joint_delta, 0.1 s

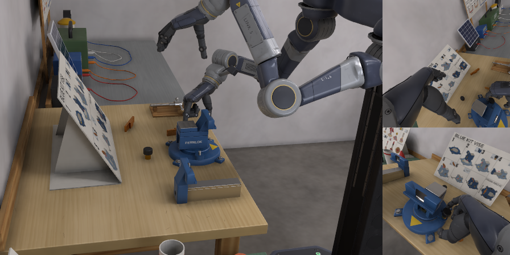R joints 64 36 -78 108 43 -66 21, 487 -129 67, 1 33 -94, 97 21 8, 34, tips 15 17 124, 17 89 126, 7 43 74, -10 40 66, -21 39 59. L joints -1 77 -27 79 39 -101 18, 565 -20 344, 4 -15 -99, -87 48 -11, 96, tips 15 12 123, 21 -106 124, 4 -106 125, -13 -107 122, -28 -104 102. Torso joints 589. Base. Camera 825 1210 692, -21 -88 -42, -98 21 4

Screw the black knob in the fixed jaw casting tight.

R500513517482518501484492t499500500i498483499m500500500r500500500l500500500 L500500500502500499501500 B500500499
